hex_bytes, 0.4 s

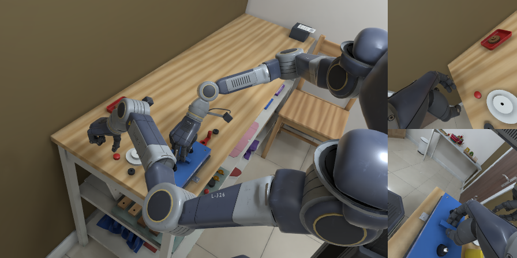R 76 756 698, -2 100 -4, -54 -5 -84, 9, tips 15 33 124, 23 56 126, 6 57 125, -10 43 56, -22 41 51. L -172 715 678, 0 100 0, 85 0 -52, 39, tips 15 -20 124, 24 -73 125, 6 -74 125, -10 -40 66, -22 -39 59. Base. Camera 820, 10 66 74, 99 -15 0

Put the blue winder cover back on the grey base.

7F87FF853800800800FFF80080080080080080080080080080080080080080080080080080080080080099F800800800800800800800800800800800800800800800800800800
